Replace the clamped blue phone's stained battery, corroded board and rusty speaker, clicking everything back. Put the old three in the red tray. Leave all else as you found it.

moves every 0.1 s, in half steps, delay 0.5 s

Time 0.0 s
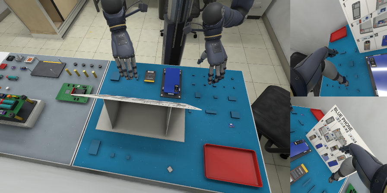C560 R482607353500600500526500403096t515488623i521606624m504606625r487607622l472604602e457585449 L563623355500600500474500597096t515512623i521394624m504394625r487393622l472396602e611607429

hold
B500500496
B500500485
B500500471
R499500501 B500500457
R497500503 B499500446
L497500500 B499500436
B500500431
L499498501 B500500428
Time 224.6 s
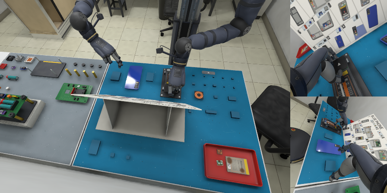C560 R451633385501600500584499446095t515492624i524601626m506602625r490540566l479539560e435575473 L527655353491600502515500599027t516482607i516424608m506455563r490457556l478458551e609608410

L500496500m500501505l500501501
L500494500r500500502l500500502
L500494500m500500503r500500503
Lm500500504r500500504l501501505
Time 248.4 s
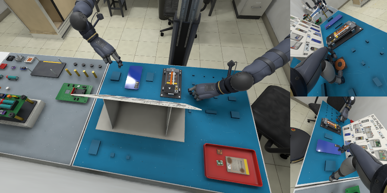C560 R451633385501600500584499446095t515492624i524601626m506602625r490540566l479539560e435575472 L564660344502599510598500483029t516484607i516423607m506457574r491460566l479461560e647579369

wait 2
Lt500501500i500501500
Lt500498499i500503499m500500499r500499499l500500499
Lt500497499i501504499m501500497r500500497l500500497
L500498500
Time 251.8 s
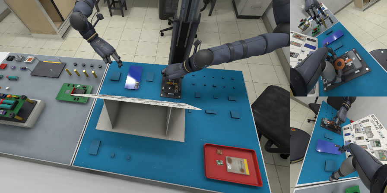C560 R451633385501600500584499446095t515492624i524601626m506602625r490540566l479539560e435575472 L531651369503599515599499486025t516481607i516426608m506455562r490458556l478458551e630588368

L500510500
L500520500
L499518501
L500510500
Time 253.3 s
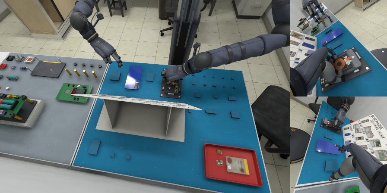C560 R451633385501600500584499446095t515492624i524601626m506602625r490540566l479539560e435575472 L531655369503599515599499486025t516481607i516426608m506455562r490458556l478458551e629589369

Lt500501500
L500496500
L500494500
L500494500m500501503r500501502l500501501
L500496500m500501506r500502506l501502505
Ll500501504
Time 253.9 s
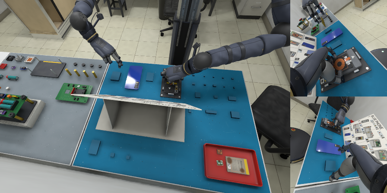C560 R451633385501600500584499446095t515492624i524601626m506602625r490540566l479539560e435575473 L531655369503599515599499486030t515483607i516422608m506455563r490458556l478458551e629589369

Lt501500500m500500506l500501503
Lm500501505r500500502l500500502
Lm500501504r500500502
L500500500496500501500t500495500i500505500m500500503r500500504l501501504
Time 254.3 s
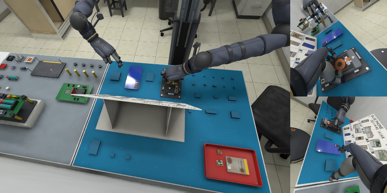C560 R451633385501600500584499446095t515492624i524601626m506602625r490540566l479539560e435575472 L531654369503599515599499486030t515484607i516422608m506455563r490458556l478458551e629589369

L500500503487500504500
L501500504486502503500i500505500
Lt501497499i501505500
L501502501i501505500
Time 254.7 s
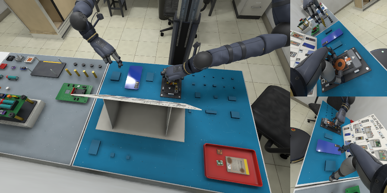C560 R451633385501600500584499446095t515492624i524601626m506602625r490540566l479539560e435575472 L531654369503599515599499486030t516484607i516422608m506456571r490460562l478460555e629589369

L500508500t501498500
L500512500499500501500
L499516501t500501500
L501522501t500494498i501507498m500500498r500500498l500499499
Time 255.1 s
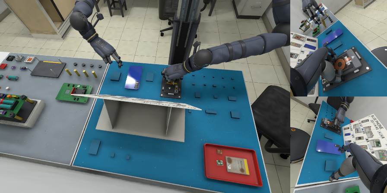C560 R451633385501600500584499446095t515492624i524601626m506602625r490540566l479539560e435575472 L531654369501600508599500485023t516479607i516427608m506456574r490460566l479461559e631589370

L503526500t501486496i502512495m500500497r500500497l500500498
L503526503t502482495i503516493m500500497l501500497
L500524503t501484497i501510496m500500497r500500497l501500497
L496514504t501489501i500500502m500500497r500500497
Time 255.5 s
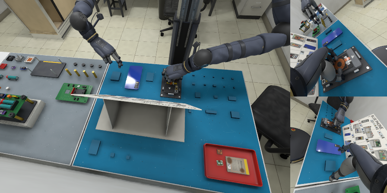C560 R451633385501600500584499446095t515492624i524601626m506602625r490540566l479539560e435575472 L531655369501600507599500485018t517478606i518432607m506456574r490460566l479461559e631590371

L500500503t500500504i498493505m500500497l501500498
L501494501501500499500t500505504i498491506m500500497r500500497l500500498
Lt499507503i498492504m500500497l500500498
Lt500507502i499494502m500500497r500500497l500500498
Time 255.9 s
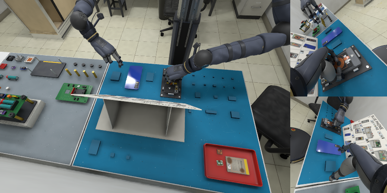C560 R452633385500600499584499446095t515492624i524601626m506602625r490540566l479539560e435575472 L532656369501600506599500486009t517473602i520443602m506456572r490460564l479461557e630590371

L500500500m500500497r499499498l500499499
Lt500504501i499496501m500500499r499498500
R513506496500494500500 L500488500t500503501m500500501r499499501l500499501
R537514489500484500500 L504464499500496500500t499505502i499495501m500500505r500500503l500500502
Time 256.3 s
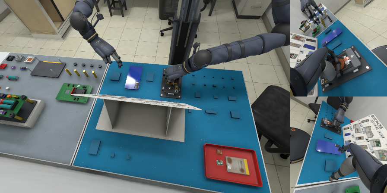C560 R451633385501600500584499446095t515492624i524601626m506602625r490540566l479539560e435575473 L531656370501600507599500485001t518464603i519441604m506456568r491460561l479461555e631590371

R560522484500474500500 L523450495500494500500t499506501i499494501m500501507r500501503l500501505
R575528480500466500500 L555452491500492500500t499506501i499494501m500501507l500500504
R582532479500462500500 L582462488500490500500m500500505r500500502l500500503
R585534479500462500500 L596476488500490500500t500502500r500500502l500500502
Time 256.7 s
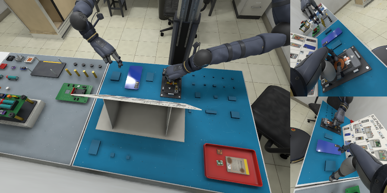C560 R452633385501600500584499446095t515492624i524601626m506602625r490540566l479539560e435575473 L531655370501600507599500485009t518470605i518436606m506456565r490460558l479460553e630590371

R570536483500468500500 L601486487501492501500r500500502
R543538490500480500500 L602490485501492501500r500500502
R518532496499490499500 L599490485501490499500r500500502l501500501
R506516500 L596490488501492499500r500500502
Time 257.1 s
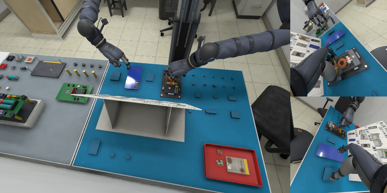C560 R463638382501600500593499462095t515492624i524601626m506602625r490540566l479539560e436580465 L537646368501600506599500489019t517477606i517429608m506457572r490460562l478461557e638586371

L582490490500494500500
R500498500500500500500 L561492491500494500500
L537496495
L516500496
